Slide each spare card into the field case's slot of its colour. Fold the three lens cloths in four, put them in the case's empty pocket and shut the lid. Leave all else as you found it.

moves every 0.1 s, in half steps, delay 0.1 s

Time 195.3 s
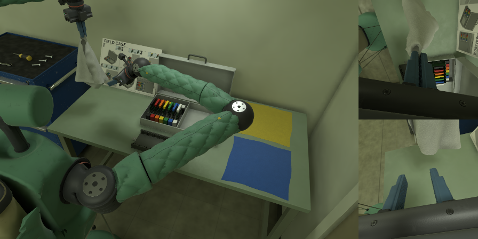C542 R424680515423557527533499594039e562649418 L396629533501600499567500574002e279586483

R492494499
R483490500
R472484501 L499498497
R468482501499498502500
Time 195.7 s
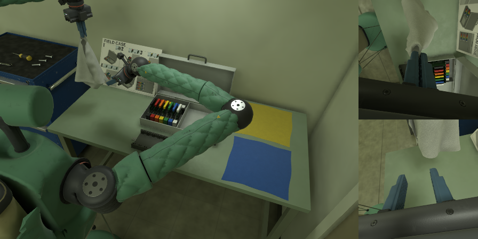C542 R422679515423557527533499594039e562648420 L396629533500600499567500574002e279586483

R465480502
R463480502
R461478503500498500500
R459480502
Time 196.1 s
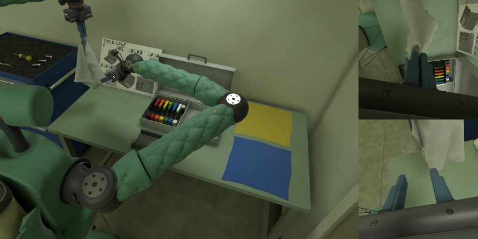C542 R414676516422557526532500595039e558645424 L396629534501600499567500574002e279586483

R458482504
R460488505
R462496505
R468502506
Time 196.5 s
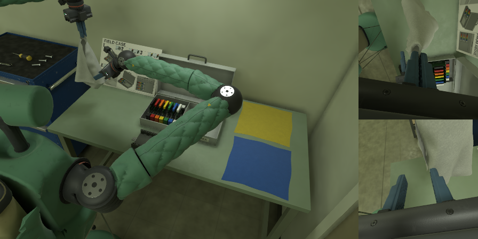C542 R406673517422557525531500595039e553641430 L396629534501600499567500574002e279586483

R475502506500500500500
R483502505
R491500501
R499498497
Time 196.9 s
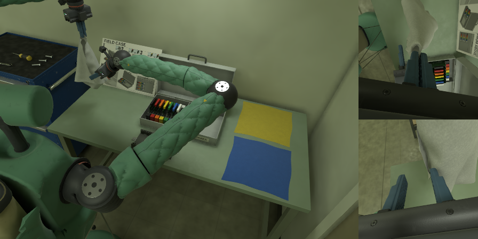C542 R401674519422557525531500595039e549639435 L395629534501600499567500574002e279586483

hold
hold
hold
hold
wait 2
